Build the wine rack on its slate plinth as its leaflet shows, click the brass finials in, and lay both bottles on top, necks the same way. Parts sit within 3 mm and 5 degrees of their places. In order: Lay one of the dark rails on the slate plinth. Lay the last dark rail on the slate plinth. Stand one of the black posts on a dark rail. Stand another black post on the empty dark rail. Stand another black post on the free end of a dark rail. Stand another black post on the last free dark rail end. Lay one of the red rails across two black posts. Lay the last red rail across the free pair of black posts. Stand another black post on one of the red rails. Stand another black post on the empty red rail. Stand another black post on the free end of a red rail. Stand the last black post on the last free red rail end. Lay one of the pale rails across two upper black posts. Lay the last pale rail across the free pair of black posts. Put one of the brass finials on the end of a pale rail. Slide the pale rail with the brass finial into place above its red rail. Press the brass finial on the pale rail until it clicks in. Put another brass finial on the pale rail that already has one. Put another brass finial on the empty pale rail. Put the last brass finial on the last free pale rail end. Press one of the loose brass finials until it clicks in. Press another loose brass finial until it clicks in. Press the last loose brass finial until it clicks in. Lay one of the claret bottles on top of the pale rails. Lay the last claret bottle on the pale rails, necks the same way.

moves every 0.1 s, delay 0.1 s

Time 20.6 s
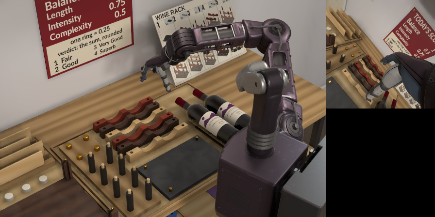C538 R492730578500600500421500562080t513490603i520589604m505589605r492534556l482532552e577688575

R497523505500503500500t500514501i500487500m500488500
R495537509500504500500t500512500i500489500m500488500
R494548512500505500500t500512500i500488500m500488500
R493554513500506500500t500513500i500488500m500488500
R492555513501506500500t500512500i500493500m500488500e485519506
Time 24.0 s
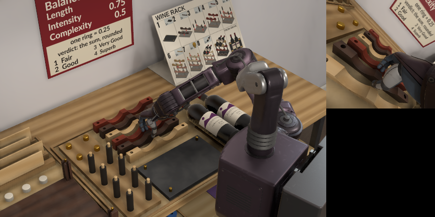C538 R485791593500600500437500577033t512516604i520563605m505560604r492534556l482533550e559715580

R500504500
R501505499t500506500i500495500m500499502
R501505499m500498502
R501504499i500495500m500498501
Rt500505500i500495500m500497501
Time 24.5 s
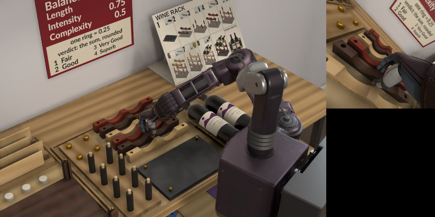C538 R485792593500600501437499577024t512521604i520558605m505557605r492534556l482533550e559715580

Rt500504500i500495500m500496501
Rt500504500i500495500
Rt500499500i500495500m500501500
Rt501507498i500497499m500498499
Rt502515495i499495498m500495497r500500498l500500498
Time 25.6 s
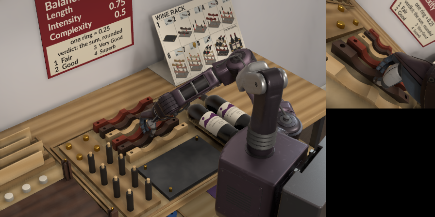C538 R485792593500600501437499577017t513525604i520554605m505554605r492533552l483533547e559715580

R500492499r500500498l500500498
R501482498499500500500
R503470495r500500498l500500498
R510466487
R518469478
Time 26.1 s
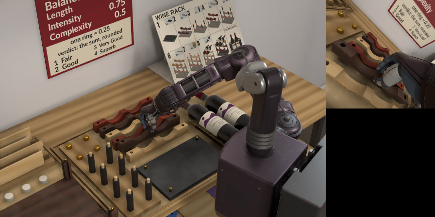C538 R486783592500600500437500577017t513524604i520554605m505554605r492533549l482533544e563711581

R527477468r500501499l500501499
R533486462
R534492460e524495500
R531497463
R524503471i498490497r499501499l500501499
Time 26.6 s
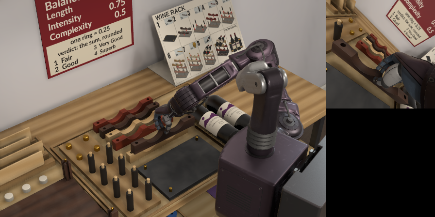C538 R501776576499600500437500577017t513524604i520554605m505554605r492534548l482534543e575707581

R516512481
R508518490
R503518496
R500513498r500501499
hold
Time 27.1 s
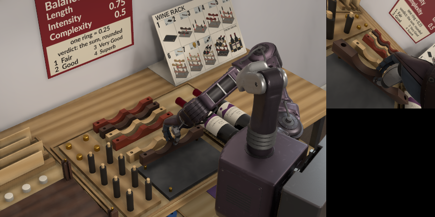C538 R505783571500600499437500577017t513524604i520554605m505554605r491535547l482535542e575711582

hold
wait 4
R499499499501499500500
R499498499502499500500
R498498499503498500500
hold
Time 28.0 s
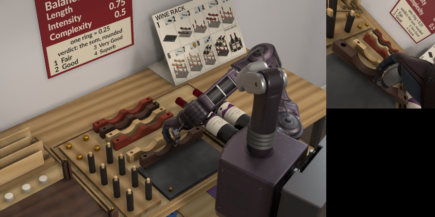C538 R505783571500600501436499577017t513524604i520554605m505554605r491536547l482535542e575711582

R499499499502499500500
hold
hold
hold
hold
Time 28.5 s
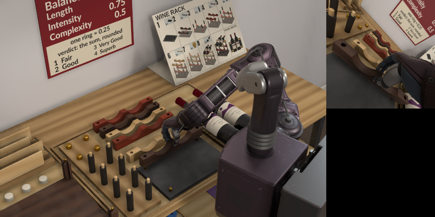C538 R504783571500600503435497576017t513524604i520554605m505554605r491536547l482535542e574711582

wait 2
R500501499t500518494
R500502499
R500503499
R499503499
R499504499
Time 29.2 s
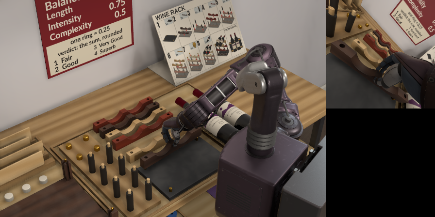C538 R504784571500600503435498576017t512524604i520554605m505554605r491536547l482535542e574712582

R500504499
R500499499
hold
hold
Rt503518494m500491496
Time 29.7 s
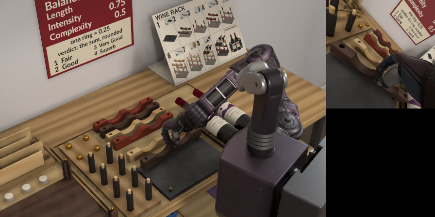C538 R504785571500600503435497576017t511524604i520554605m505554605r491536547l482535542e574712582

hold
hold
hold
R500498498500501500500
R501497498500502500500
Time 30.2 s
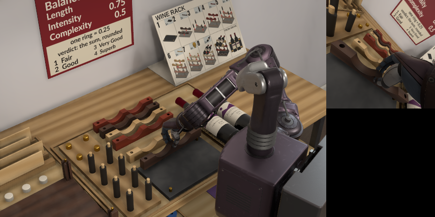C538 R504785571500600503435497576017t512524604i520554605m506554605r491536547l482535542e574712582

R500497498500503500500
R500498499500504500500
R500500499
R500502499500502500500
R500504498
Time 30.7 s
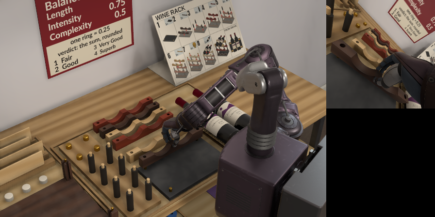C538 R504784571500600503439498579017t512524604i520554605m506554605r491536547l482535542e573712582

R500505498
R500499499
hold
hold
hold
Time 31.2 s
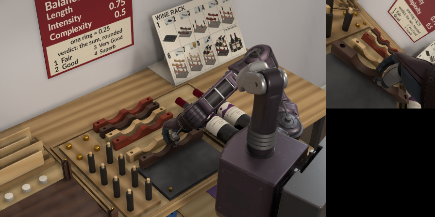C538 R504785571500600503439498579017t512524604i520554605m506554605r491536547l482535542e573713582

hold
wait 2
R500498498
R500497498500499500500
R500497499
R500498500500498500500
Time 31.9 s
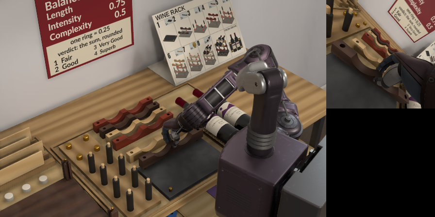C538 R504784571500600503439498579017t512524604i520554605m506554605r491536547l482535542e573712582

R500500499500498500500
R500502499
R500504499
R500505499
R500505499
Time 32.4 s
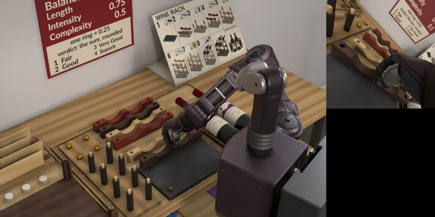C538 R504785571500600503437498578017t512524604i520554605m506554605r491536547l482535542e573713582

R500505499
R500504499
R500504498
R500503498
hold
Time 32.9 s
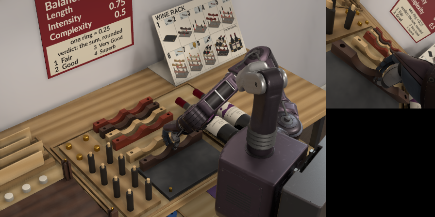C538 R504788571500600503437498578017t512524604i520554605m506554605r491536547l482535542e573715582

R500500499
hold
hold
Rt502512497i499494498m499494498
R500498499t500503500i500499500m500499500
Rt500498500i500502500m500501500
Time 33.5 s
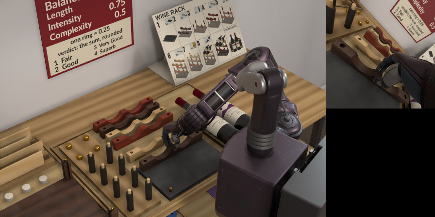C538 R504788571500600503437498578017t512524604i520554605m505554605r491536547l482535542e573715582

R500497499t500497500i500504500m500504500
R500491499t500494500i500507500m500507500r500500501l500500501
R499484499t500494500m500507500r500500503l501498502
R496481504r500497504l500499503
R490483511t500498500m500502500r500498505l500498505
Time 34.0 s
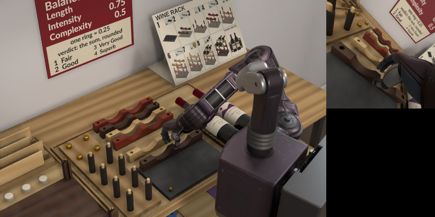C538 R504784571500600503437498578031t512517605i520561605m506561605r491535548l482534544e574712582

R480490523499499500500i500501500r500499503
R470496534t500502500i500499500r500500505l501499505
R464501543t501508499i500497500m500498500r500500503l501500502e477496498
R462502546500500500500t500502500i500498500m500497500r500500503l501500502
R461501547t501507498i500496499m500496499r500501500
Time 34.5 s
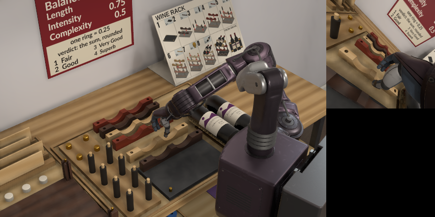C538 R492781586500600501436499577028t513520604i520560605m505562605r492533555l482533549e566710581

R460501548500500500500t500498500i500500499m500499500r500500501
R460502548i500501500
R462502546500500501500i500502501
R466503541500500501500
R472505534
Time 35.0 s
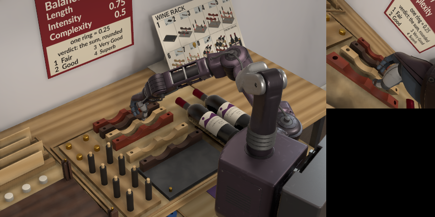C538 R473782609500600500436500577028t513519604i520560605m506560605r492534556l482533550e549714577

R482509521
R491511510
R497509503
hold
hold
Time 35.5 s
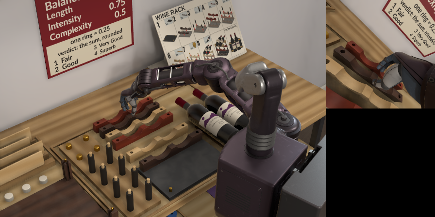C538 R467786617500600500436500577028t513519604i520560606m506560605r492534556l482533550e541720574

R500499498500500500500
hold
R500499499
hold
hold
hold
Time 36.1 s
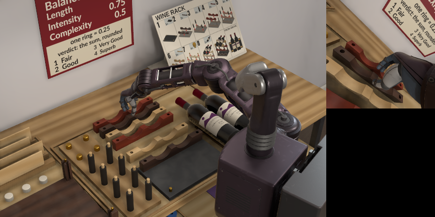C538 R467786617500600500436500577028t513519604i520560606m506560605r492534556l482533550e541720574

R501506499
R501512500
R501514500
R501511499t500505500i500494499m500495500
R501509499501500500500
R501508499i500494500m500495500
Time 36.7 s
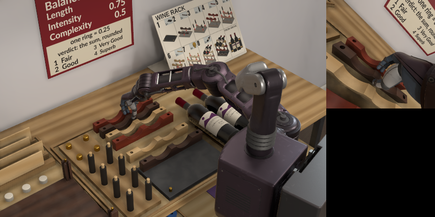C538 R467792617500600500436500577024t513521604i520557605m506558605r492534556l482533550e540724574

Rt500504500i500496500m500495500
R501503498t500503500i500499500m500499500
Rt501510497i499496498m500497498r500500498l500500498
Rt502517494i499493497m499494496
Rt502518493i499492497m499492496r500500497
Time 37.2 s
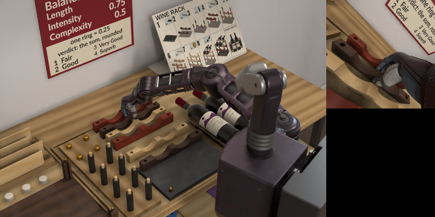C538 R467793617500600501436499577018t513524604i520555605m506554605r492534555l482533549e540725573

R500500499t502518494i499491497m499491497l501500498
Ri499491498r500500498
Rr500500498l501500498
R500496499t501518494r500500498l500500498
R500489499
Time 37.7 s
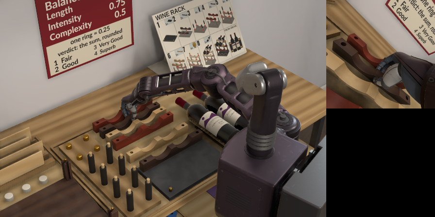C538 R467793617500600500436500577017t513524604i520554605m505554604r492533552l483533547e540725573

R501478498m500492497r500500498l500500498
R503467497
R510459494e516470508
R519456490r500501498l500501499
R531458485
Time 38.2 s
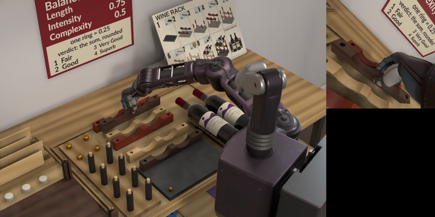C538 R469780617500600501436499577017t512524604i520554605m505554605r492533549l482533544e547713576

R540466480
R547473477
R551481475
R552486474e560499504
R552489474e558507501
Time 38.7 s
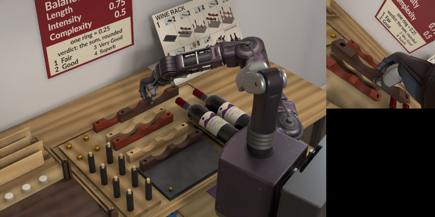C538 R490767607499600501436499577017t512524604i520554605m505554605r492534548l482534544e573705581

R549490476e555507497
R542492479
R532493484
R522496488
R513497493
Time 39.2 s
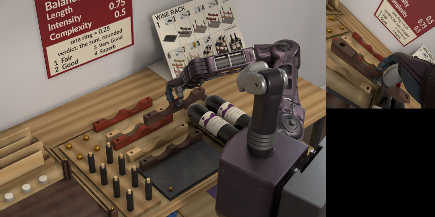C538 R510763598499600501436499577017t512524604i520554605m505554605r492534548l482534544e593708579

hold
hold
hold
hold
hold
B499504500
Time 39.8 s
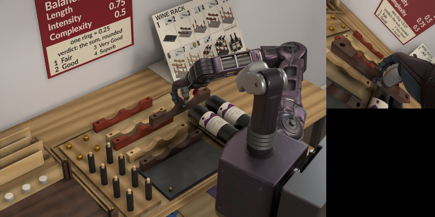C538 R512763597500600500436500577017t512524604i520554605m505554605r492534548l482534544e595708578

B497514500
B493529500
B490544499
B487554499
B486559499
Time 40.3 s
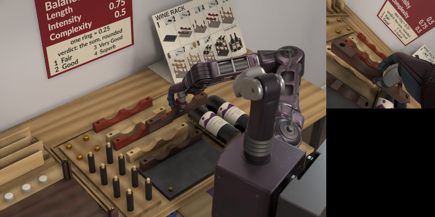C538 R507763585500600500436500577017t512524604i520554605m505554605r492534548l482534544e588708564

B486558499
B488551499
Rt503518495i498491497r500501499l500501499 B491539500
B494525500
R501501502
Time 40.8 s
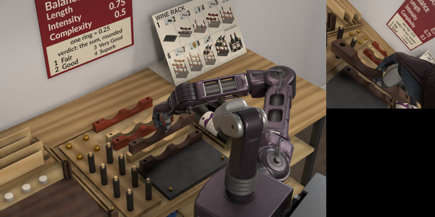C538 R496762560500600501437499577017t513524604i520554605m505554605r492535548l482534543e578708542

hold
Rr499501500
hold
hold
hold
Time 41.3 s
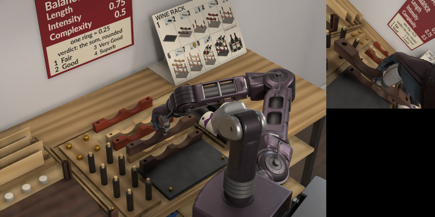C538 R496763561500600500437500577017t513525604i519554605m505554605r491536547l482535543e578708541

Rt501518494
hold
hold
hold
hold
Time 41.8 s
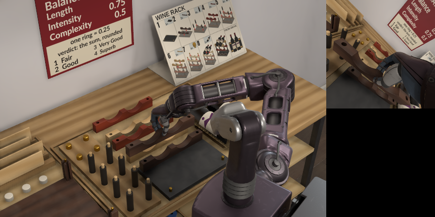C538 R496763560500600500437500577017t513525604i519554605m505554605r491536547l482535543e578708541

R504494497
R510492494
R521497489500499500500
R532507483
R543516479499498500500
R548521476499498500500
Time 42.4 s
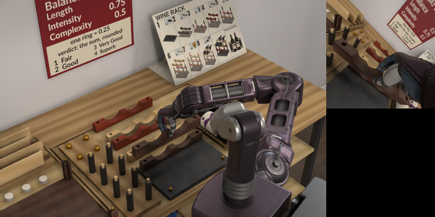C538 R505763556500600500436499577017t513525604i519554605m505554605r491536547l482535543e591714537

R547525476499498500500
R543528478500498499500
R530532485t500518494m500493498
R516533491
R506529496
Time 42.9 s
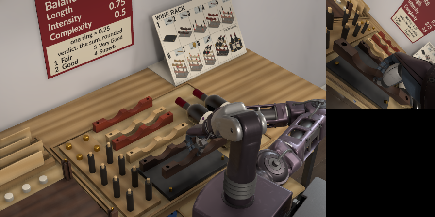C538 R525776547500600500434500575017t512525604i519554605m505554605r491536547l482535543e608725526

R501520498499500500500
R500510499t502517494m499491496
R499503499
hold
hold
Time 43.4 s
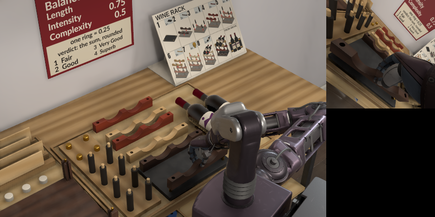C538 R526783546500600499433501575017t511525604i519554605m505554605r491536547l482535543e608725526

hold
hold
R498500501
hold
hold
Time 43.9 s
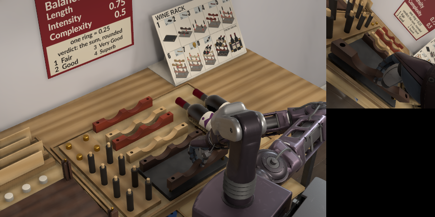C538 R525784547500600499433501575017t511525604i519554605m505554605r491536547l482535543e607725527

hold
R499499499
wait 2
R499499498501502500500
R498499497502503500500
R498500497502504500500e497496504
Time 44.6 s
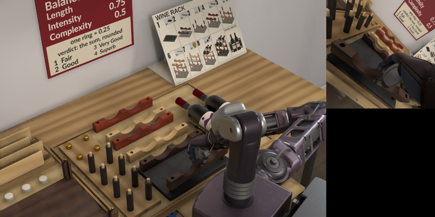C538 R525783546500600500434500576017t511525604i519554605m505554605r491536547l482535543e607725527

R498501497502504500500t503518494m500492497
hold
hold
hold
hold
hold
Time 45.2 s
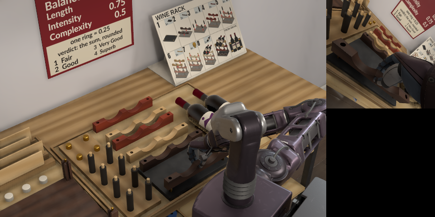C538 R525784546500600502438498578017t512525604i519554605m505554605r491536547l482535543e606724528

hold
hold
hold
R500500499
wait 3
R500501499500500499500
R500503499
R500504499500499499500
R499504499
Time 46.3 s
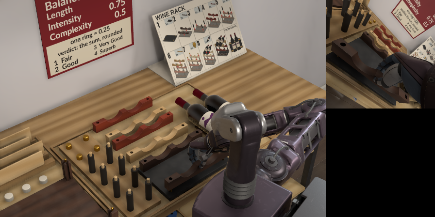C538 R525785546500600502438499578017t512525604i519554605m505554605r491536547l482535543e606724528

R499504499
R499505499
R500505499
R500505499
R500505500
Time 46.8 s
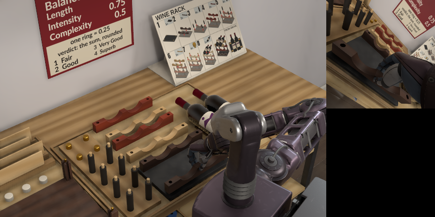C538 R525787546501600502437499578017t513525604i519554605m505554605r491536547l482535543e605724529

R500500499
R500499500
hold
hold
hold
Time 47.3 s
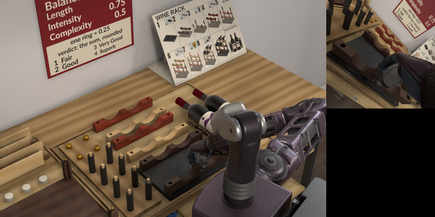C538 R525787546501600502437499578017t513525604i519554605m505554605r491536547l482535543e605724529

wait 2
R500498500
R500497500
R499496501
R499497501501499500500
R500499501
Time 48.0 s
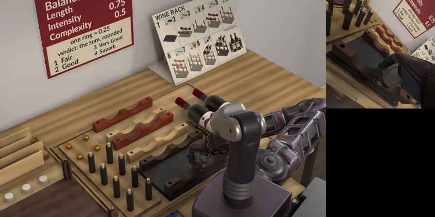C538 R525786546501600502437499577017t513525604i519554605m505554605r491536547l482535543e605724529

R501501500500499501500
R501502500
R501502500498500502500t500517494i500491497
R500503500
R500503500498500502500
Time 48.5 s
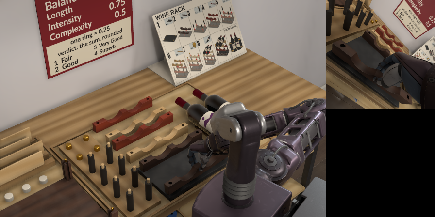C538 R525788546499600500436499577017t513525604i520554605m505554605r491536547l482535543e606724528

R500503500499500502500
R500502500499500502500
R500502499
hold
hold
